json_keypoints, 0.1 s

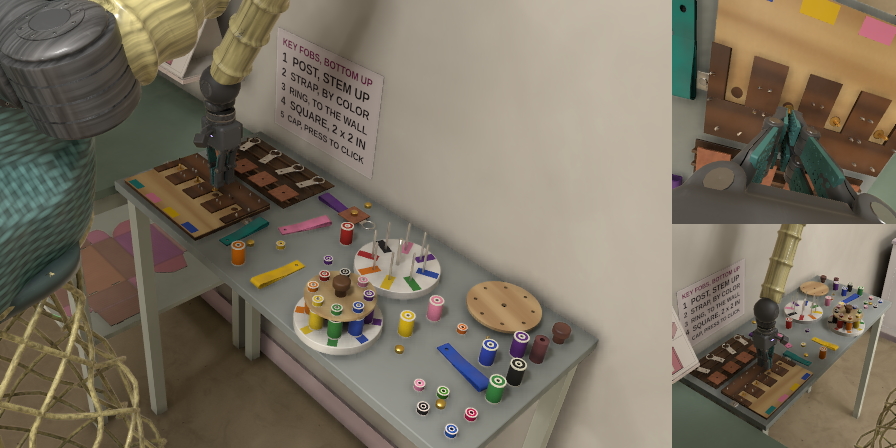R 620 100 51, -1 0 -100, 16 99 -1, 4. Base. Camera -363 -900 905, 68 46 -57, 60 -79 7
{"arm": {"points": [620.6, 100.8, 170.9, 617.8, 88.3, 50.9, 621.7, 112.1, 50.8]}, "base": [0.0, 0.0, 0.000]}

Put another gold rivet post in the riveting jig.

{"arm": {"points": [620.8, 100.7, 168.7, 618.3, 90.2, 48.7, 621.6, 109.9, 48.6]}}
